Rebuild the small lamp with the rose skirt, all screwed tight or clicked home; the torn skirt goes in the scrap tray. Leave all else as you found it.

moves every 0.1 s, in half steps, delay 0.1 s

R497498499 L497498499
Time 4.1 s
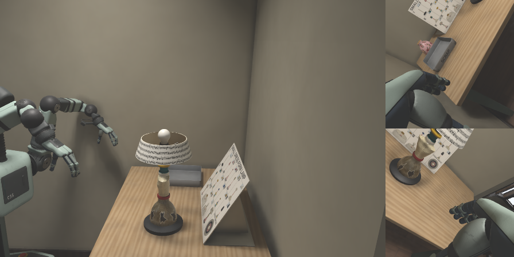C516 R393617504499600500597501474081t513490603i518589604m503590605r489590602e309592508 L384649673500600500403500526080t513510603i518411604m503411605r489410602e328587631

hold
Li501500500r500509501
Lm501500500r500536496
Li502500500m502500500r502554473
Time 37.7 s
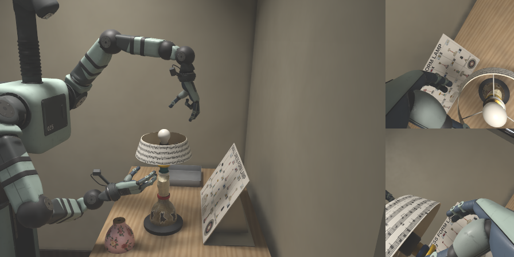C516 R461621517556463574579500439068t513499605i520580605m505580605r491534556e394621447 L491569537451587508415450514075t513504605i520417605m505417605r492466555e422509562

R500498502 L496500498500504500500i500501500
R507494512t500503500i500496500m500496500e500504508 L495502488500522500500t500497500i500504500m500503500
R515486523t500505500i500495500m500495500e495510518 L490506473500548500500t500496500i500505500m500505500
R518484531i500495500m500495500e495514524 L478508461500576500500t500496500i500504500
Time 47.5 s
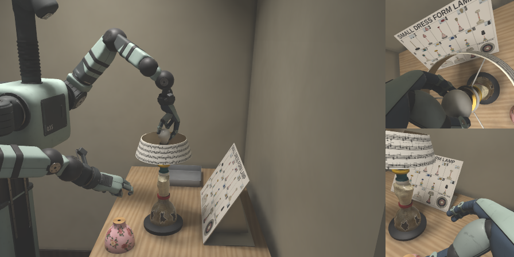C516 R442624483501579561600499500070t513498605i520581606m506581606r492534556e373566402 L476591537463587467434450443038t512487605i520436606m505436605r492464547e423508576

L490502499500388502500
R498500500 L488502497502388500500
L488502497500390500500
L490502495500390500500
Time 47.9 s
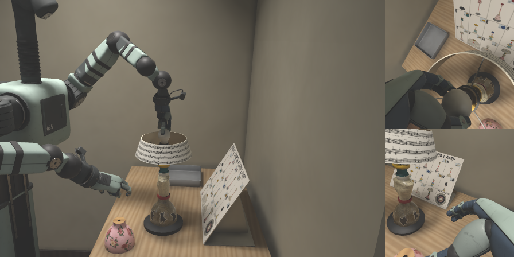C516 R441624483500581559600500500070t513498605i520581606m506581606r492534556e373566402 L476591538499587450498450413038t513487604i520436606m505436605r492463547e426510577

L490502493500388502500t502483497i498510498
L493502492500388502500e516518493
L494502492498388500500e512514495
L495502490500390500500e512516497
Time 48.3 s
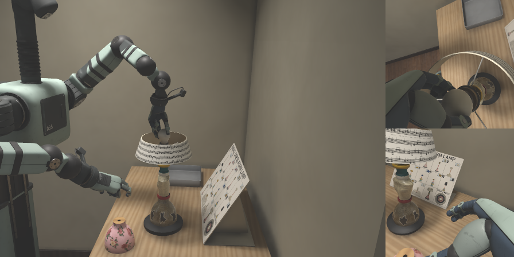C516 R441624483499581559600500500070t513498605i520581606m506581606r492534556e373565402 L475591537536587466562450440038t514487604i520436605m505437605r492463547e430514577

L496502492500402500500
R500498502 L498502492500422500500
L498502496498452500500t500482496m501508498
L498502498498478500500
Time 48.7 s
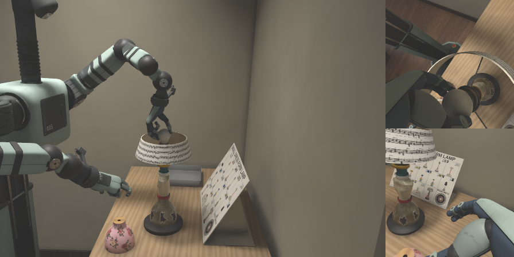C516 R441624483499581559600500500070t513498605i520581606m506581606r492534556e373566402 L475591537550587498586450495038t514487605i519436605m505437605r492463547e433517577

hold
hold
hold
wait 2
R500500504
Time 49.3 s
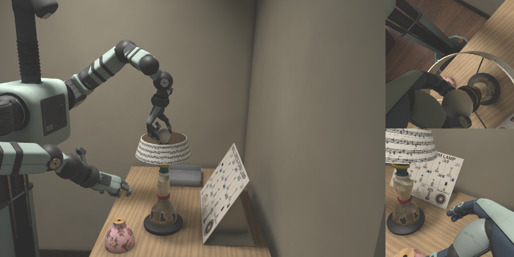C516 R441624483499581559600500500070t513498605i520581606m506581606r492534556e373565402 L475591537550587503587450504038t514487604i519436605m506437605r492463547e434518578

hold
Lt499481497i499509499m500507498
R498498502
hold
L498500500500504500500t500490499i500504499m500504499
L498502500500508500500t501500500i500500499m500500501
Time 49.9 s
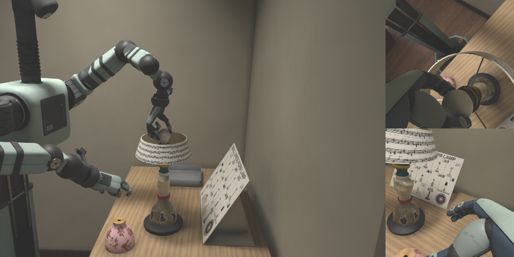C516 R441624483499581559600500500070t513498605i520581606m506581606r492534556e373566402 L475591537550587503587450504038t513488605i520437605m506437605r492463547e434518578

L500502500498520500500i500499500m500499500
L500500502498534500500t500501500m500499500
L500500506500558500500i500499501m500499500
L500500508500588498500t499501500i500499500m500499500
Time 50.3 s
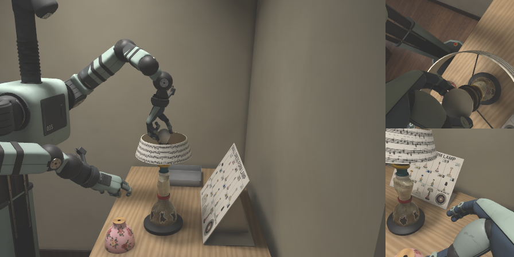C516 R441624483499581559600500500070t513498605i520581606m506581606r492534556e373566402 L475591536549587493586450488042t514489605i520434605m505436605r492463547e433517578

L501498510498604500500t499504500i500496500m500494500
L503498512498610500500t499507499i500492499m500489499r500501504
L503500510498612500500t499505499i500492499m500490499
L504500506498612500500t499503500i500496500m500495500r500501504
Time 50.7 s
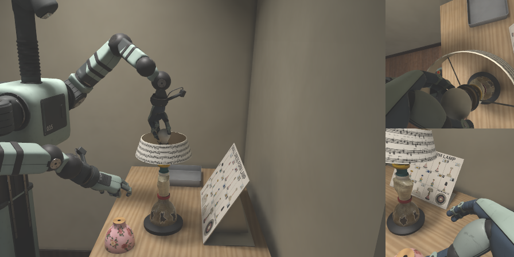C516 R441624483500581559600500500070t513498605i520581606m506581606r492534556e373565402 L476591537531587460553450432053t513494604i520428605m505428605r492464548e428512576

L506498504500612500500m500500501r500501504
L506498504500612500500r500501504
L506498502498610500500i500501500m500501500r500501504
L506498500498612500500
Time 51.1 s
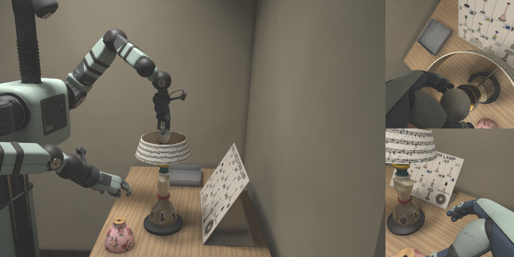C516 R441624483499581559600500500070t513498605i520581606m506581606r492534556e373565402 L476591537492587451486450414057t513496604i520426605m505426606r492465554e424508574

L506500498500612500500
L504500496500610500500
L502498496498612500500
L502498496498612500500
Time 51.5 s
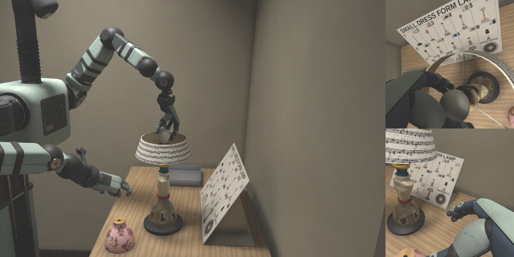C516 R441624483499581559600500500070t513498605i520581606m506581606r492534556e373565402 L476591537458587473427450453057t513496605i520426605m505426605r492466555e421506572

L500498496498610500500
L498498494498610500500
L496498494500612500500
L494500496500612500500
